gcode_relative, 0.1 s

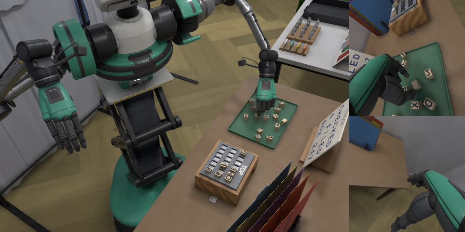R 352 -301 366, 0 0 -100, 100 0 0, 96, tips 15 -12 123, 21 106 124, 4 106 125, -13 107 122, -28 104 102. L 304 405 54, 1 0 -100, -78 62 0, 17, tips 15 -25 124, 15 -70 125, 6 -43 74, -10 -40 66, -21 -39 60. Base. Camera 983 -316 954, -64 31 -70, 48 88 -5

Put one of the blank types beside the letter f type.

T2 G91 G1 X0.0 Y-0.3 Z-0.9 A0.0 B0.0 C0.0 S16.6
